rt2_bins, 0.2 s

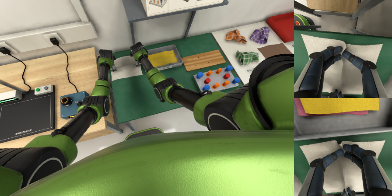R 707 -99 817, -1 0 -100, -100 0 1, 0, tips 0 -7 142, 12 8 144, -12 9 145. L 709 98 817, -1 0 -100, 100 0 -1, 0, tips 0 7 142, 12 -9 144, -12 -9 144. Base. Head -15 69. Camera 89 -14 1630, 35 -9 -93, -26 -97 0

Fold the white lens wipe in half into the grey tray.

0 128 128 128 128 128 128 255 128 129 128 128 128 128 128 128 128 128 128 128 128 128 128 254 128 126 128 128 131 128 128 130 128 128 128 128 128 128
